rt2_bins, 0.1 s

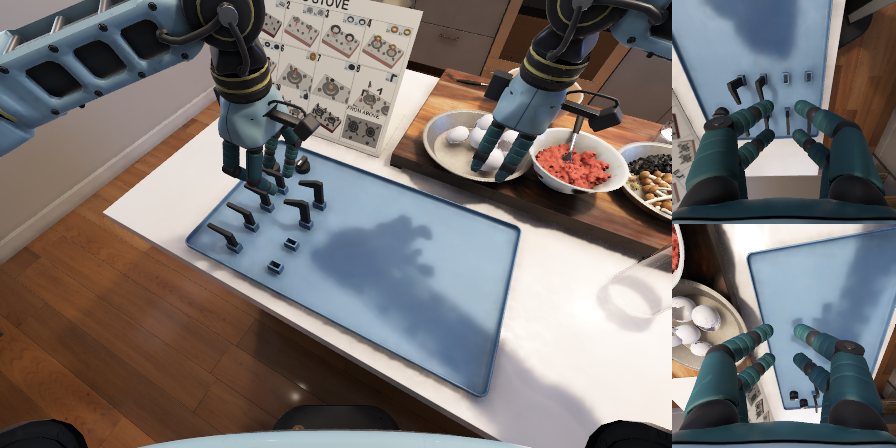R 469 -236 197, 2 1 -100, -82 57 -1, 20, tips 19 -18 131, 19 18 131, -19 19 131, -19 -18 131. L 445 99 197, 1 -1 -100, -86 52 -1, 21, tips 19 18 131, 19 -18 131, -19 -18 131, -19 18 131. Base. Head 0 55. Camera 128 2 524, 57 0 -82, 0 -100 0

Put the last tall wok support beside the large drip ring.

0 128 128 128 128 128 128 209 128 128 128 128 128 128 128 128 128 128 128 128 128 128 128 128 128 128 208 128 128 128 128 128 128 128 128 128 128 128 128 128 136 130 128 128
